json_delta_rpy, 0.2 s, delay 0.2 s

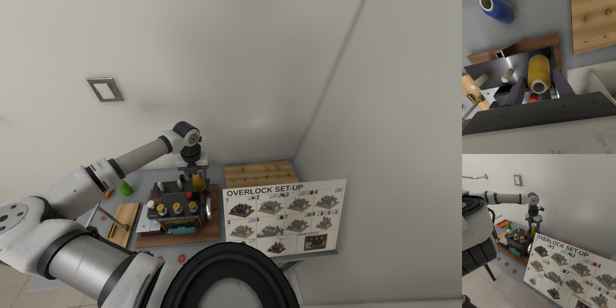R 641 133 174, 0 0 -100, 8 -100 0, 54. Base. Camera 250 -1 715, 69 -1 -72, -1 -100 0

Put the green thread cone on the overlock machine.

{"arm": {"position": {"x": 2.7, "y": 26.6, "z": 21.5}, "rotation": {"roll": 0.0, "pitch": -0.1, "yaw": 6.0}, "grip": 0.56}}
